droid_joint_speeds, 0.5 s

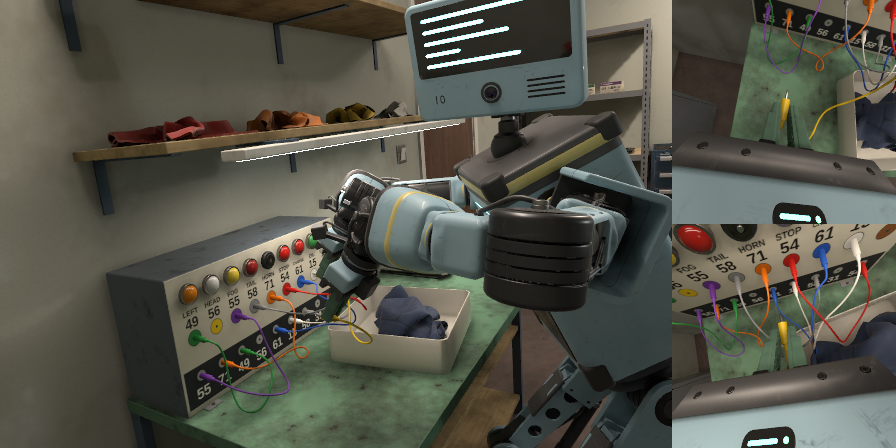R joints 114 8 -80 100 58 -115 112, 519 -26 234, 50 -28 -82, -50 -86 -1, 11. L joints 137 64 -105 131 78 -59 41, 479 213 231, 49 -29 -82, -51 -86 0, 11. Torso joints 421. Base. Camera 366 1017 560, 11 -97 -20, -99 -9 -10

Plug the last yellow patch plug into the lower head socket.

[0.00, -0.01, 0.00, -0.02, 0.00, 0.01, -0.01, 1.00, 0.00, 0.01, 0.00, -0.01, 0.00, 0.01, -0.02, 1.00, 0.000, 0.007, 0.007, 0.040]
